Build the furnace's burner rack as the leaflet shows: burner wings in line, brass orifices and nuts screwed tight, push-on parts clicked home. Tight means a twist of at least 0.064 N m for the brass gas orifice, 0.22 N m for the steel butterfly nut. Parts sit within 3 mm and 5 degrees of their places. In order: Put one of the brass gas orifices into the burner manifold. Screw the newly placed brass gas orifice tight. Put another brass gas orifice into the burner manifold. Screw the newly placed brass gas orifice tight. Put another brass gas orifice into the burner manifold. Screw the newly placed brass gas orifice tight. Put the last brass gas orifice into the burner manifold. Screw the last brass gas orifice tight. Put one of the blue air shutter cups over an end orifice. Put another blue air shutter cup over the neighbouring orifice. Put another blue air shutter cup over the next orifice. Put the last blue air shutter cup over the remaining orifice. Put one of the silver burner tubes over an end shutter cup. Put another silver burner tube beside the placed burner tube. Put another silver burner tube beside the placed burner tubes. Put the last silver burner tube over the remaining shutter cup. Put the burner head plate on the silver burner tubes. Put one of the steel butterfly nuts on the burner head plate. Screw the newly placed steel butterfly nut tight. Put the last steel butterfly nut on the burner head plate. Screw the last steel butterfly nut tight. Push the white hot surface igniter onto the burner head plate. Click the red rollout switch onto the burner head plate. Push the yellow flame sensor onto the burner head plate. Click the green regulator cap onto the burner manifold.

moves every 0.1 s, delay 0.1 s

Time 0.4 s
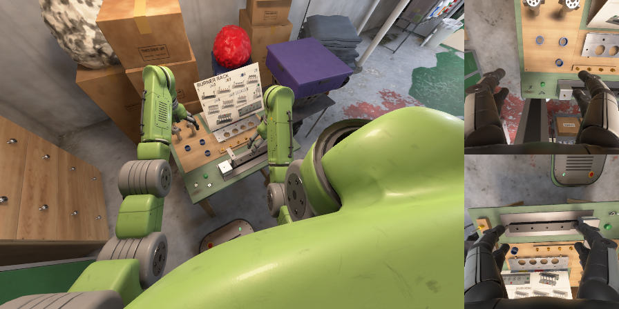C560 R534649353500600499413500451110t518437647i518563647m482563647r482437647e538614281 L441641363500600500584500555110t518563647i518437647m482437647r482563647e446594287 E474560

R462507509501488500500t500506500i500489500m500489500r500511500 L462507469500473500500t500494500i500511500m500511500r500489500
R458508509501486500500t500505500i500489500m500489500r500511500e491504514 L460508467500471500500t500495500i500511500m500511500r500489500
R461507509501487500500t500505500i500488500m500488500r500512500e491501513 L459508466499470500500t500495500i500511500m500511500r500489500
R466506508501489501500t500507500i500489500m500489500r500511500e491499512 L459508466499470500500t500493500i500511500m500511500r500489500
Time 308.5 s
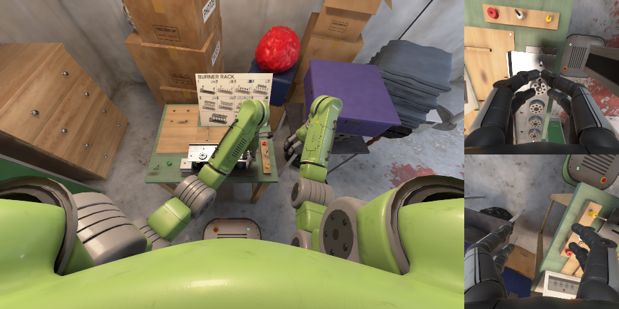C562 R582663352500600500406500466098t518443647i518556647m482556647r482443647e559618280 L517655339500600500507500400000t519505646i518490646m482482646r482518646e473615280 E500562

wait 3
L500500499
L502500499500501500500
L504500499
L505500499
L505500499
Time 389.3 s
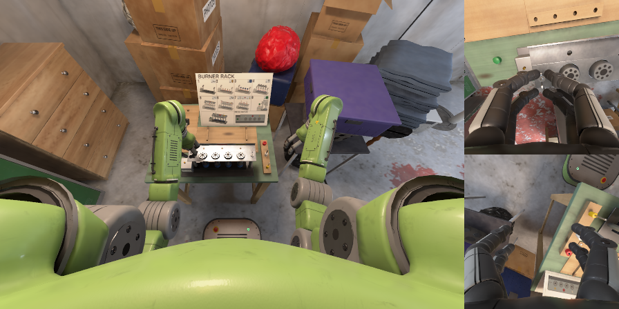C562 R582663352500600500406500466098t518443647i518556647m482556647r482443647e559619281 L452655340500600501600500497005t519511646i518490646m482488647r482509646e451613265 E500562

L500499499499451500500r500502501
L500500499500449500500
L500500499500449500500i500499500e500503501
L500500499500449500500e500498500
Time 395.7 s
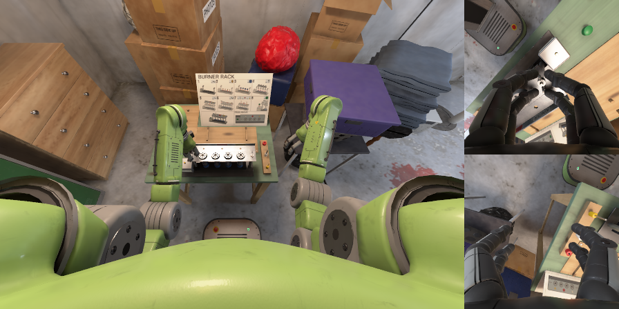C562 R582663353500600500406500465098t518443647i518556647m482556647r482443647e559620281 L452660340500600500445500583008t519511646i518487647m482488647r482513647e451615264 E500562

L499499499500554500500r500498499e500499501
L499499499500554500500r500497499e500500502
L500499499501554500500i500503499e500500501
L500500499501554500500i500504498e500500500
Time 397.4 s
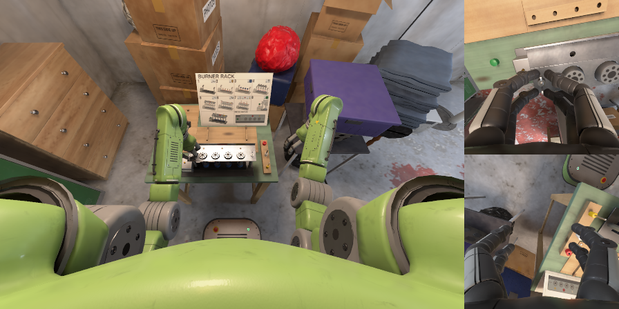C562 R582663352500600500406500466098t518443647i518556647m482556647r482443647e559619281 L452660340500600500598500483006t519511646i518490646m482488647r482511646e451613264 E500562

L500484499501497500500r500498500e500500504
L500488499500479500500
L500495499500459500500i500499501r500501501
L499499499500450500500i500498501r500502501
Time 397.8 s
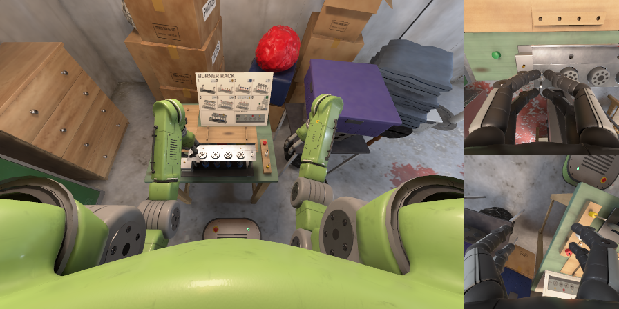C562 R582662353500600500406500466098t518443647i518556647m482556647r482443647e559619281 L452655340500600501599500515005t519511646i518490646m482488647r482509646e451614265 E500562

L499500499500449500500
L499500499499449500500e500503503
L500500499499449500500e500499501
L500499499500448500500e500499501
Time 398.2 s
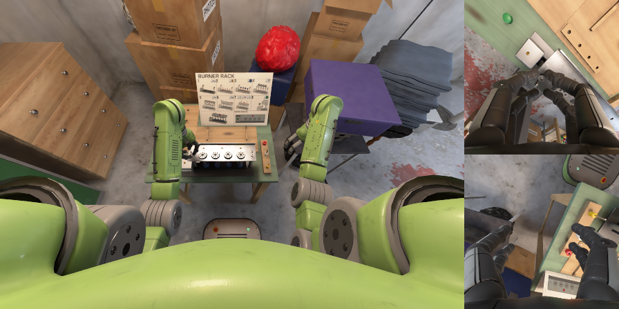C562 R582663352500600500406500466098t518443647i518556647m482556647r482443647e559619281 L452655340500600500560500580007t519511646i518489646m482488647r482511647e451616266 E500562

L500500499500449500500e500500500
L500499499500449500500e500500500
L500499499500449500500e500500500
L500500499500448500500
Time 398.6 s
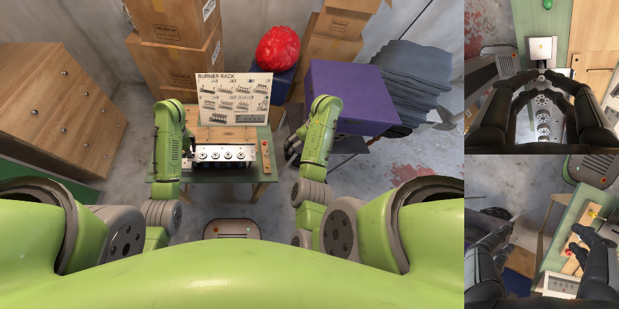C562 R582663352500600500406500466098t518443647i518556647m482556647r482443647e559619281 L452655340500600500486500599007t519511646i518489646m482488647r482511647e451616266 E500562

L500500499500448499500e500501502
L499500499500449500500e500498501
L499500499500449500500e500499501
L500500499500449500500e500500501
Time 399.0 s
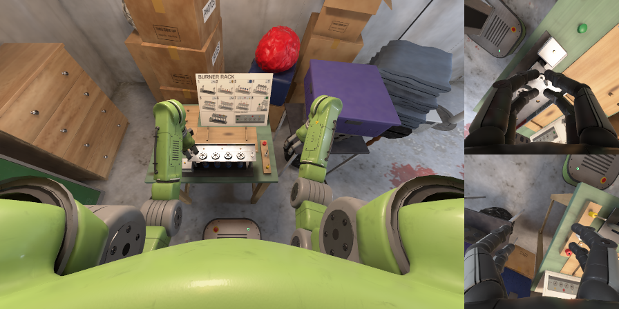C562 R582663352500600500406500465098t518443647i518556647m482556647r482443647e559619281 L452656340500600500420500560007t519511646i518489646m482488647r482511647e451617266 E500562

L500500499500451500500e500500501
L500508499500463500500e500503499
L500515499500480500500
L499511499500508500500
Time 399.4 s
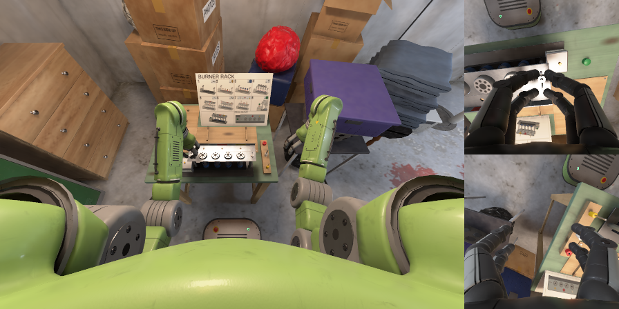C562 R582663353500600500406500466098t518443647i518556647m482556647r482443647e559619281 L452659340500600500400500510007t519511646i518489646m482488647r482511647e451619266 E500562

L499503499501535500500
L500500498500546500500
L500499498500548500500
L499499499500548500500i500502500
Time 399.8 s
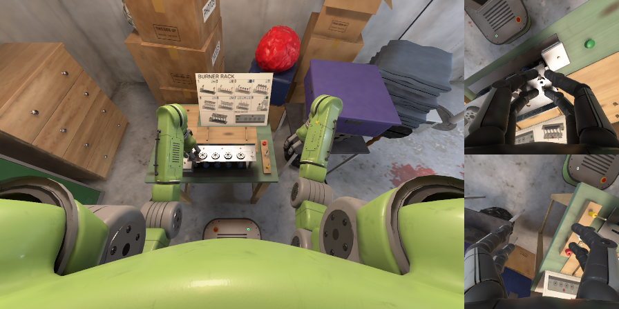C562 R582663352500600500406500466098t518443647i518556647m482556647r482443647e559619281 L452660340500600500424500565008t519511646i518487647m482488647r482513647e451616265 E500562

L499500499500548500500r500498499e500497500
L499500499501548500500
L500500499501548500500i500504499e500500500
L500499499500548500500r500498499e500501501
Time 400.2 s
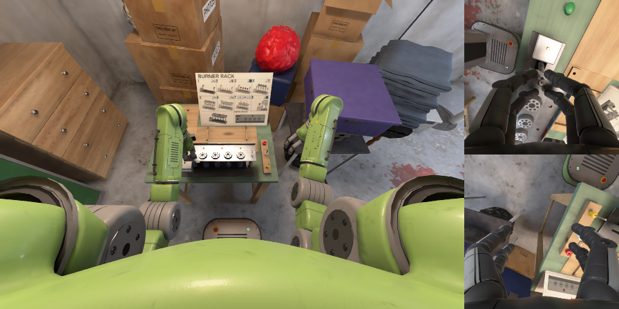C562 R582662353500600500406500466098t518443647i518556647m482556647r482443647e559619281 L452660340500600500487500599009t519511646i518487647m482488647r482513647e451614264 E500562

L499499499500545500500
L499500499500528500500r500497499
Li500505498
hold
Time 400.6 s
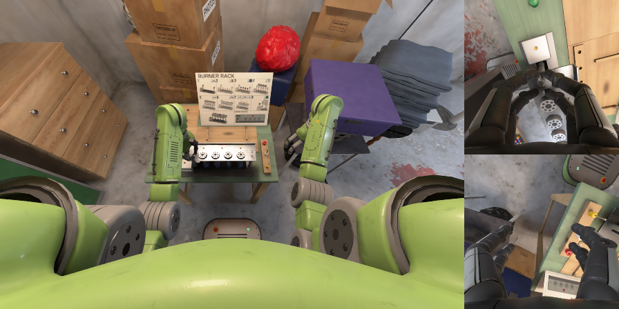C562 R582662353500600500406500466098t518443647i518556647m482556647r482443647e559619281 L452659340500600500530500595009t519511646i518487647m482488647r482513647e451613264 E500562

Lr500496499
Li500506498r500495499
Lr500495498
Li500506497r500495498
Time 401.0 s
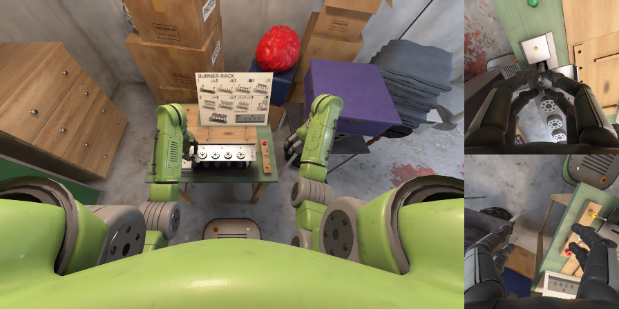C562 R582662353500600500406500466098t518443647i518556647m482556647r482443647e559619281 L452659340500600500530500596008t519511646i518487647m482488647r482513647e451613264 E500562

L500499499r500495498
hold
Lt500505500i500510496m500496500r500490496
Li500515494r500485494
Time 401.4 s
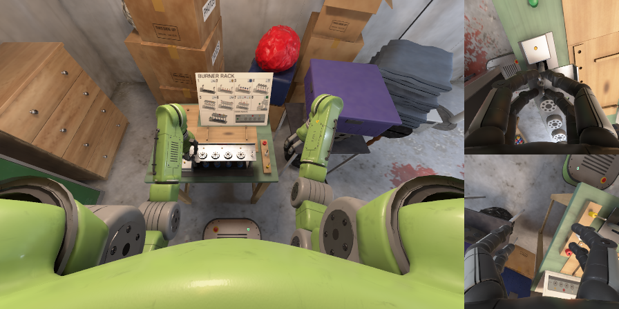C562 R582662352500600500406500466098t518443647i518556647m482556647r482443647e559619281 L452659340500600500529500596008t519512646i518488646m482487647r482512647e451613264 E500562

Li500514494r500486494
hold
hold
hold
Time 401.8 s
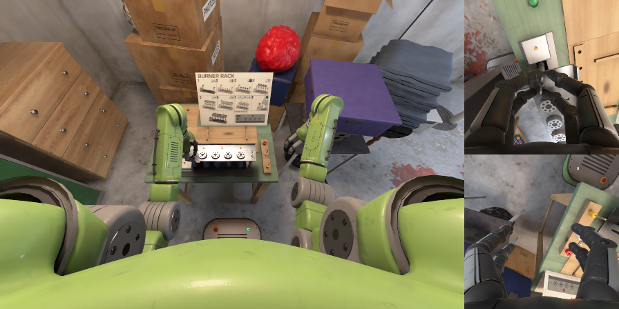C562 R582662352500600500406500466098t518443647i518556647m482556647r482443647e559619281 L452660340500600500529500596007t519516646i518493645m482484647r482506645e451613264 E500562

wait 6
L500498499
hold
hold
L500498499500516500500
L500498499500529500500
L500498499501530500500
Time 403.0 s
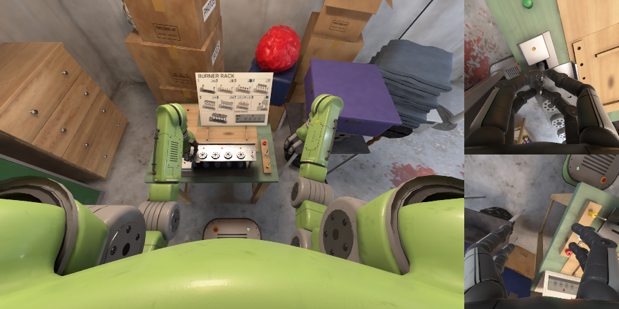C562 R582662352500600500406500466098t518443647i518556647m482556647r482443647e559619281 L452659340500600500549500587008t519516646i518493645m482484647r482507645e451612264 E500562

L500498499501526500500
L500498499500524500500
L500499499500523500500
L500499499500523500500
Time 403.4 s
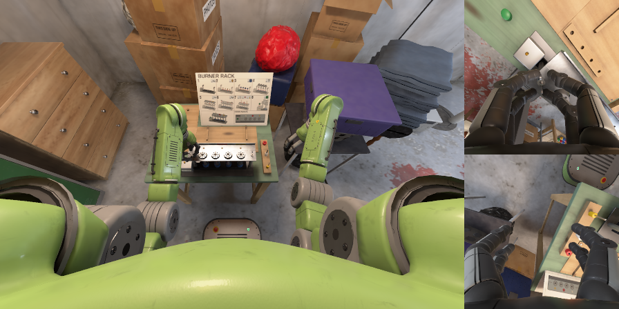C562 R582662352500600500406500466098t518443647i518556647m482556647r482443647e559619281 L452659340500600500577500564011t519516646i518490646m482484647r482509646e451610264 E500562

L500499499500522500500
L500499499500514500500
hold
hold
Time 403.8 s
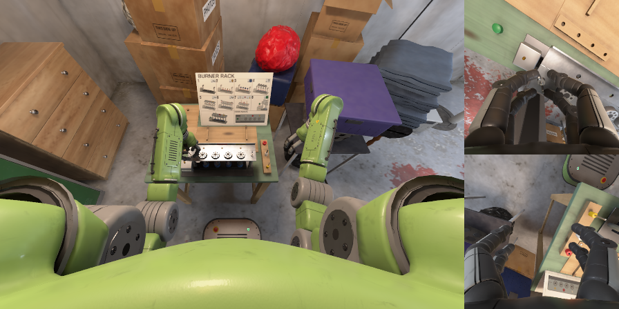C562 R582662352500600500406500466098t518443647i518556647m482556647r482443647e559619281 L452659340500600500588500547012t519516646i518488646m482484647r482511646e451609263 E500562

Li501515494
hold
L500500498
hold
hold
Li500509497r500490496
Li500515494r500485494
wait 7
Re500499501 L499500499500495500500e500507502
L499500499500490500500
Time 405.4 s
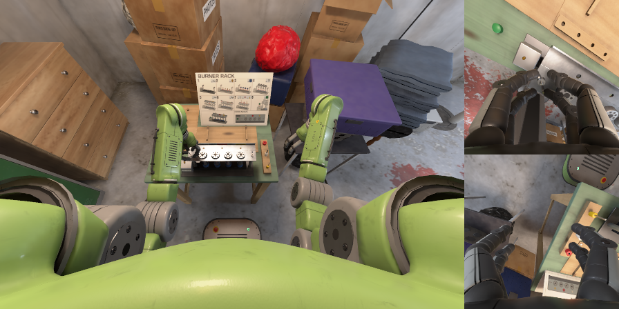C562 R582662352500600500406500466098t518443647i518556647m482556647r482443647e559618281 L452659340500600500586500550012t519516646i518489646m482484647r482511646e451610264 E500562

L499500499500488500500
L500500499500488500500
L500500499500493500500
L500500499500498500500
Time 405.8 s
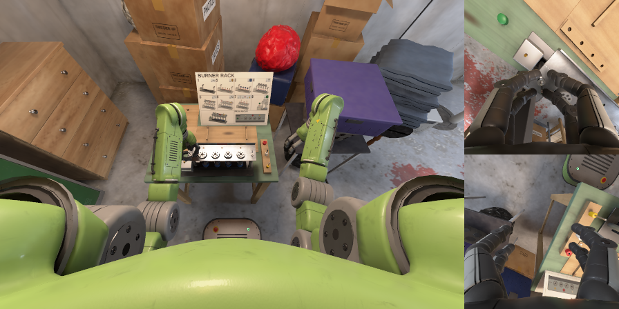C562 R582662352500600500406500466098t518443647i518556647m482556647r482443647e559618281 L452659340500600500577500564009t519516646i518491646m482484647r482508646e451611264 E500562

hold
L499499499500502500500
L499499499500509500500
L500499499501515500500
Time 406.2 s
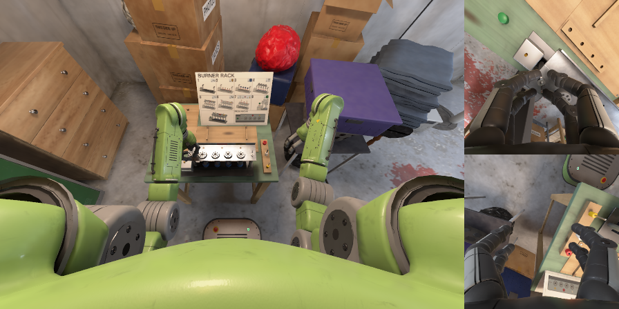C562 R582662352500600500406500466098t518443647i518556647m482556647r482443647e559618281 L452658340500600500580500560009t519516646i518491646m482484647r482509646e451611264 E500562

L500500498501518500500
L499500498500518500500
L499500499500517500500
L500500499500516500500
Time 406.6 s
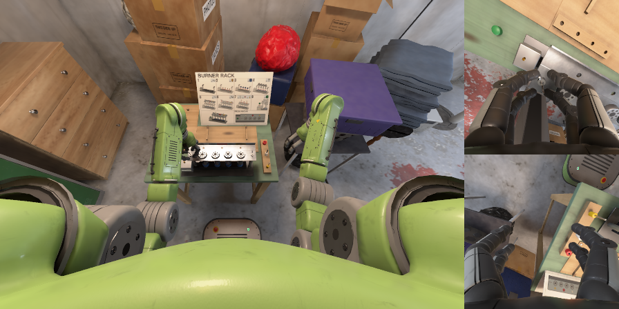C562 R582662352500600500406500466098t518443647i518556647m482556647r482443647e559618281 L452658340500600501592500538012t519516646i518488647m482484647r482512647e451610263 E500562

L500501499500510500500
hold
hold
R496500500500501500500t500504500i500499500m500499500r500502500 Li500512495r500488495e500503501
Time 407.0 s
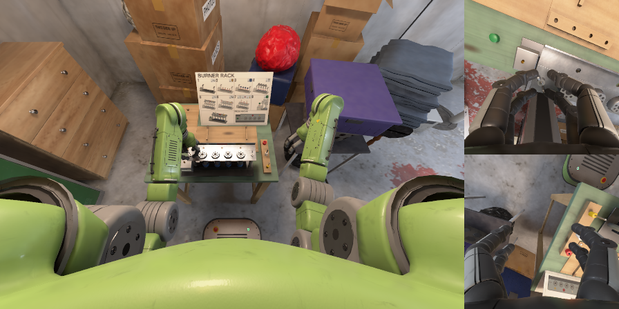C562 R582662353500600500406500466098t518443647i518556647m482556647r482443647e559618281 L452658340500600501595500531013t519516646i518487647m482484647r482512647e451609264 E500562

R492502501500502500500t500510500i500493500m500493500r500508500 Li500504499r500496499
R487503502500504500500t500512500i500490500m500489500r500512500e499501501 L499500498i500499500r500501500e500506502
R482505503500505500500i500490500m500489500r500512500e497498501 L499499498t500502500i500499500m500498500r500501500e500506502
R477507504500507500500t500505500i500490500m500489500r500512500e497498500 L499492499i500499500e500502503
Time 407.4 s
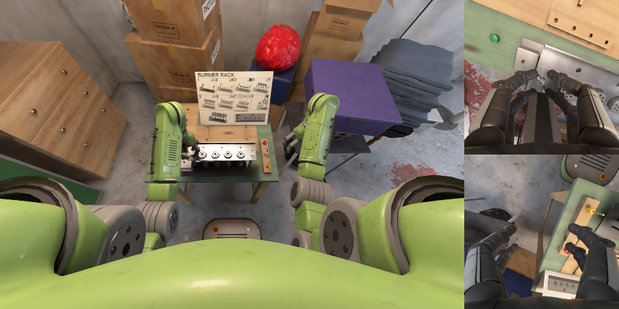C562 R576663354500600499404500471077t518455647i518548647m482547647r482453647e557617281 L452657340500600500595500530015t519516646i518485647m482484647r482514647e451610264 E500562

R473507505501508500500t500503500i500489500m500489500r500512500e496498500 L497483498500498500500t500499500e500498504
R470509505501509500500t500504500i500489500m500489500r500512500e495498499 L485475497500487500500t500499500e498497505
R470510506500509500500t500506500i500488500m500488500r500512500e495498500 L471474495500475500500i500497500r500503500e495499506
R470509506500509500500t500509500i500488500m500488500r500512500e496498502 L458486493500464500500e493505505
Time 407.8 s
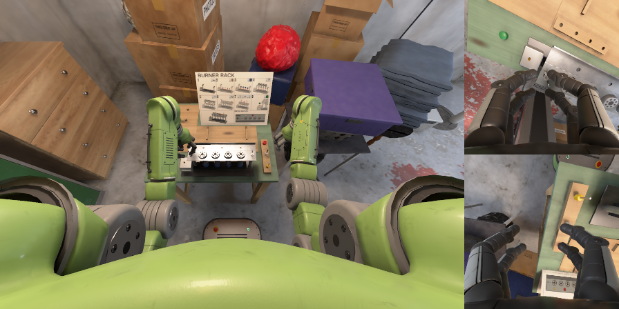C562 R564667357500600500401500484059t518460647i518535647m482534647r482467647e553617281 L445649339500600501588499548016t519516646i518485647m482482647r482514647e450611265 E500562

R471508506501508500500t500512500i500487500m500488500r500511500 L450501492499456500500m500501500
R475507505501507500500t500512500i500494500m500494500r500505500 L447507491499454500500t500501500i500500499r500501499
R478506504500507500500t500506499i500497499m500497499 L446509491499453500500
R484505503500505501500t500507498i500488497m500488497r500511497 L447510491500453500500e488504504
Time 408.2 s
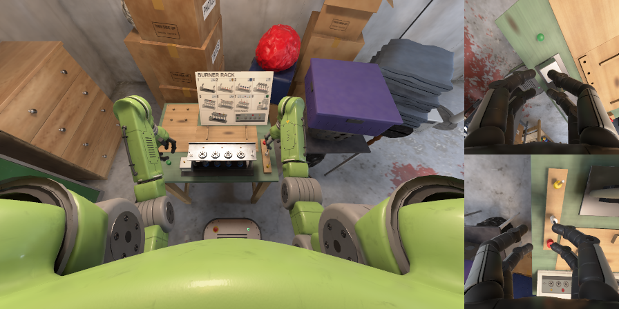C562 R553670359501600500400501496036t518473647i518524647m482524647r482476647e550617283 L423650335501600500538500593018t519517646i518483647m482483647r482517646e445614267 E500562

R489504502501503501500t500503500i500498500m500498500r500502500 L448509491500454501500e488499504
R492501501501503500500t500503500i500496499m500496499r500504499e499501500 L449508491500455501500e486500506
R494501500500502500500t500509497i500489496m500490496r500510496 L453508491500458501500e485500507
R496501500t500502500i500502500m500503500r500497500 L464507493500468501500e488498506
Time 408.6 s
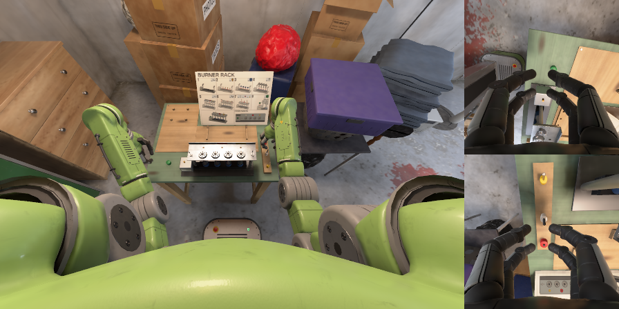C562 R549672360500600500400500500022t518479646i518517645m482516645r482484645e549618284 L401654332501600500472500596018t519517646i518483646m482483647r482517646e439614269 E500562

R498501500m500506502r500494502 L476504495500478501500
L486502497500487501500
Ri500504501 L493501498500493501500
R501499499500501500500 L497500498500497501500
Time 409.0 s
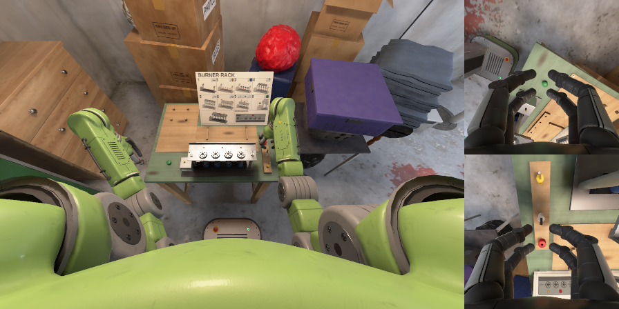C562 R548672361500600500400500500027t518478646i518521646m482521647r482478647e549618284 L393656331501600500450500587018t519517646i518483646m482483647r482517646e437614270 E500562

Re501521503
hold
hold
R501506498e500498498
R501514497501500501500
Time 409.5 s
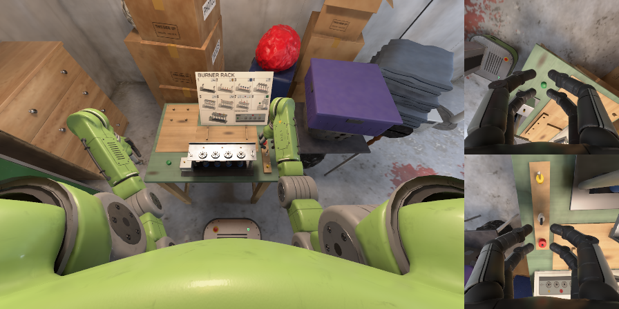C562 R548673361501600500400501501028t518478646i518522646m482522647r482478647e549618284 L393656331500600500450500586018t519517646i518483646m482483647r482517646e436614270 E500562

R500523498
R500527499
R501523499
R501516499
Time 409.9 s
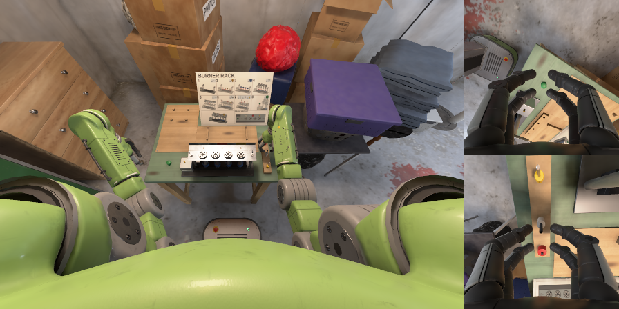C562 R548684360500600500400500501028t518478646i518522646m482522647r482478647e549622283 L393657331500600500450500587018t519517646i518483646m482483647r482517646e436615270 E500562

R500509499
R500505499
hold
hold
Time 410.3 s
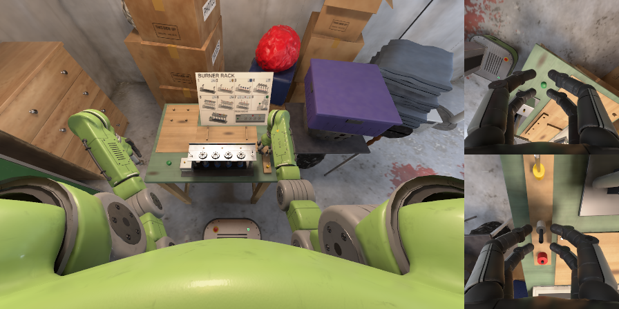C562 R548688360500600500400500501028t518478646i518522646m482522647r482478647e549624283 L393657331500600500450500587018t519517646i518483646m482483647r482517646e436615270 E500562

hold
Rt500502500i500498500m500497500r500503500
Rt500504500i500496500m500495500r500505500
Rt500504500m500495500r500505500
Rt500504500i500496500m500495500r500505500
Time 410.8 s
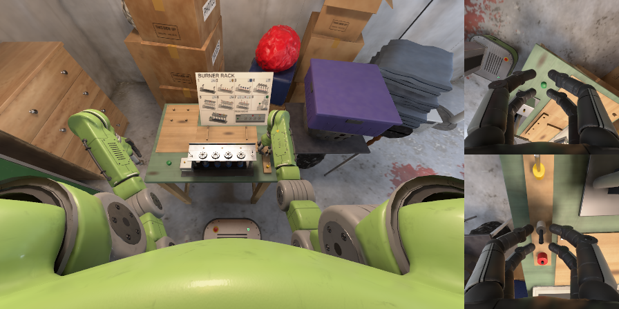C562 R548688360500600501400500501021t518482646i518519646m482518647r482482647e549624283 L393657331500600500450500587018t519517646i518483646m482483647r482517646e436615270 E500562

Rt500504500i500496500m500495500r500505500
Rt500504500i500496500m500495500r500505500
Rt500504500i500496500m500495500r500505500
Rt500499500i500499500
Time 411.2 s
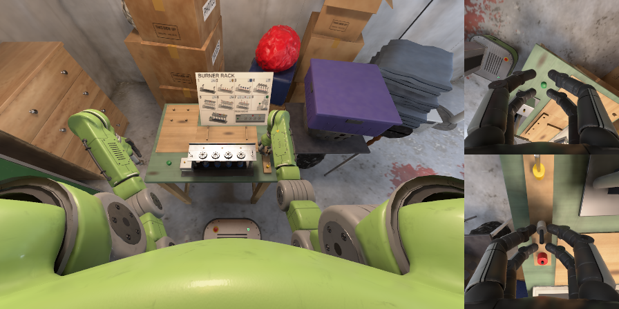C562 R548688360500600501400500501014t518486647i518515647m482512647r482488647e549624283 L393657331500600500450500587018t519517646i518483646m482483647r482517646e436615270 E500562

Rt500509496i500486494m500486494r500513494
Rt500519491i500474487m500475486r500525486
R501498499t500523488i500469483m500472482r500528482
R501491499t500521489i500471484m500477485r500524485
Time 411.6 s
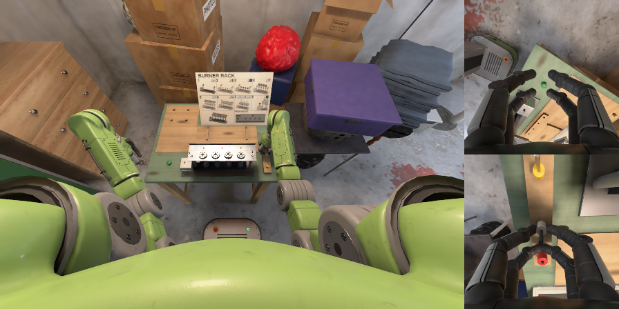C562 R548687360500600501400500501010t518488646i518513646m482505644r482495644e549623283 L393657331500600500450500587018t519517646i518483646m482483647r482517646e436615270 E500562

R500482499m500477486r500523486
R498469499t500520490i500471485r500523487
R497458499
R493453498m500478487
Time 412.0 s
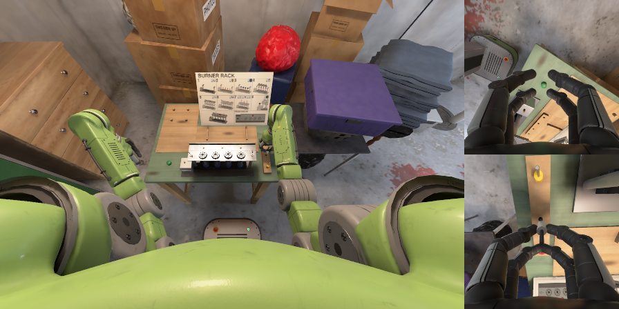C562 R547675360500600501400500501010t518488646i518513646m482505644r482495644e549620282 L393657331500600500450500587018t519517646i518483646m482483647r482517646e436615270 E500562

R488451498
R481452498
R475456497t500519491r500522487
R466462497
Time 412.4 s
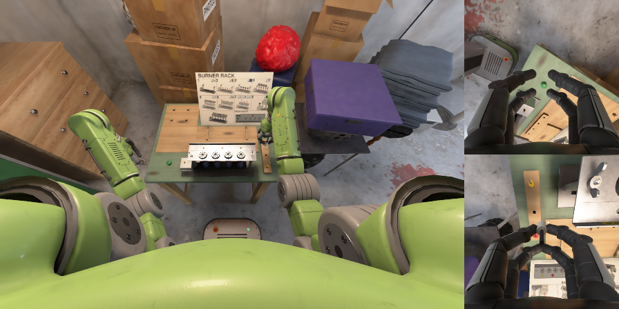C562 R540654360500600501400500501010t518488646i518513646m482505644r482495644e546611284 L393657331500600500450500587018t519517646i518483646m482483647r482517646e436615270 E500562

R460470496
R455479496499500500500
R452487496i500473486m500479488
R450494495
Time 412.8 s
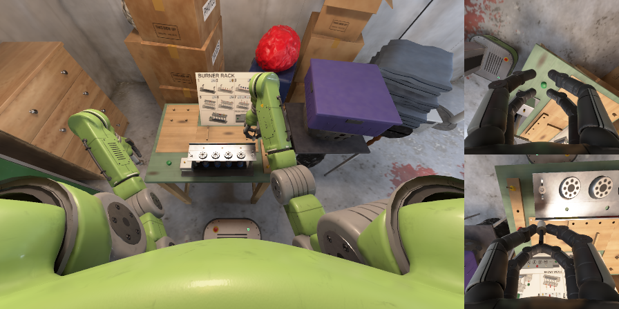C562 R520645358500600500400500501010t518488646i518513646m482505644r482495644e540605287 L393657331500600500450500587018t519517646i518483646m482483647r482517646e437615270 E500562

R449499495e480497508
R450502495e479497506 L501499499
R451503495r500521488e478499507
R451503495
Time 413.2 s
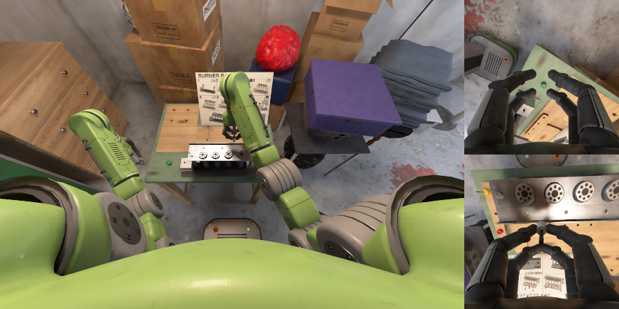C562 R498645357501600500400501501010t518488646i518513646m482505644r482495644e530604290 L393657331500600500450500587018t519517646i518483646m482483647r482517646e437615270 E500562

R451503495
R454506495
R460509496
R473511497
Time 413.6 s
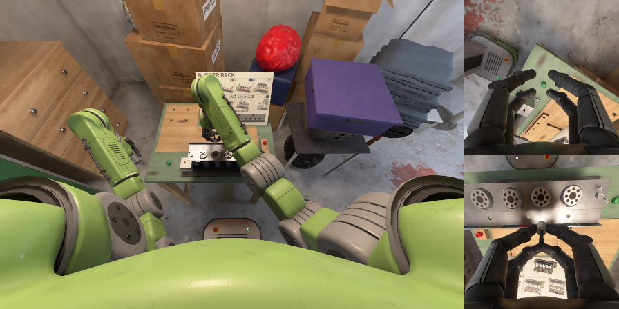C562 R477648355501600500400501501010t518488646i518513646m482505644r482495644e520604294 L393656331500600500450500587018t519517646i518483646m482483647r482517646e437615270 E500562

R485511498
R494509498
R500506499
hold
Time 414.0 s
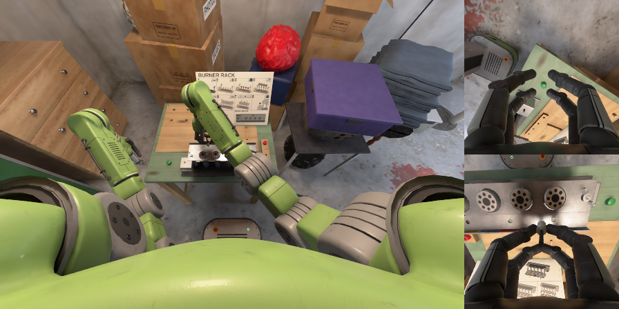C562 R473652355500600500400500501010t518488646i518513646m482505644r482495644e518606294 L393656331500600500450500587018t519517646i518483646m482483647r482517646e437615270 E500562

hold
hold
hold
hold
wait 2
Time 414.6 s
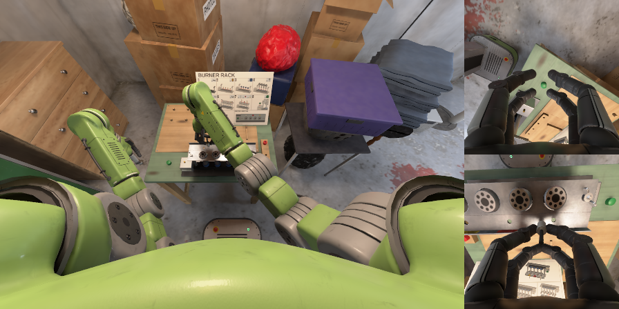C562 R473652355500600500400500501010t518488646i518513646m482505644r482495644e518607294 L393656331500600500450500587018t519517646i518483646m482483647r482517646e437615270 E500562

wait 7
R500499498
R498500498
R496500499
R496500499
R495500498
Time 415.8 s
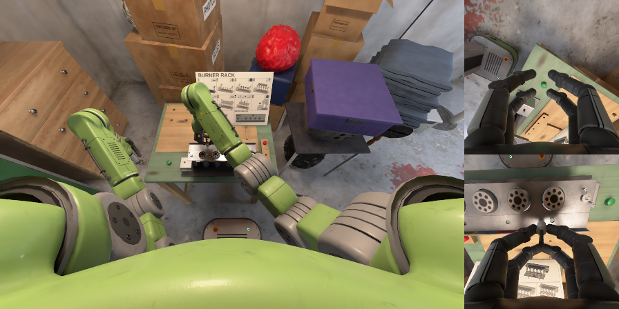C562 R471652355500600500400500501010t518488646i518513646m482505644r482495644e517606294 L393656331500600500450500587018t519517646i518483646m482483647r482517646e437615270 E500562

R495500498
R496500498
R496500498
R495500498
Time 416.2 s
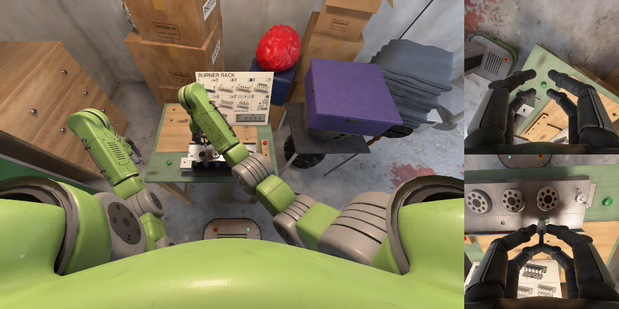C562 R469653354500600500400500501010t518488646i518513646m482505644r482495644e515606294 L393656331500600500450500587018t519517646i518483646m482483647r482517646e437615270 E500562

R495500498
R497501499
hold
R501501499
